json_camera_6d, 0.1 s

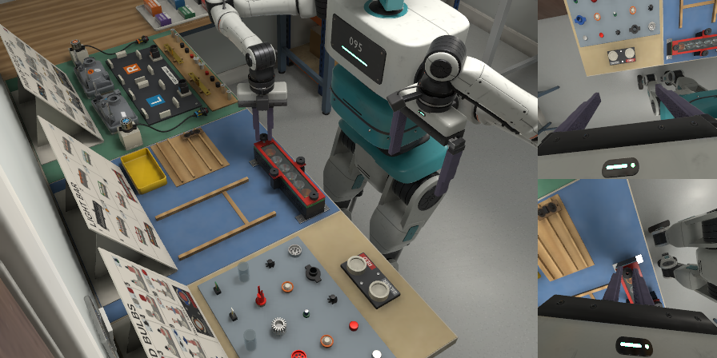R -15 -124 1506, 2 70 72, 100 -3 1, 23. L 301 -23 1081, 2 70 72, -51 -61 61, 128. Base. Camera 1908, -2 -70 -72
{"right": {"position": [-0.015, -0.124, 1.506], "rotation": [-0.028, -0.717, 0.697, 0.999, -0.034, 0.006], "gripper": 0.023}, "left": {"position": [0.301, -0.023, 1.081], "rotation": [-0.861, 0.378, -0.342, -0.509, -0.610, 0.607], "gripper": 0.128}, "base": [0.000, 0.000, 0.000]}

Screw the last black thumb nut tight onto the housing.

{"right": {"position": [-0.013, -0.124, 1.509], "rotation": [-0.027, -0.717, 0.696, 0.999, -0.033, 0.005], "gripper": 0.014}, "left": {"position": [0.301, -0.023, 1.081], "rotation": [-0.861, 0.378, -0.342, -0.509, -0.610, 0.607], "gripper": 0.128}, "base": [0.000, 0.000, 0.000]}
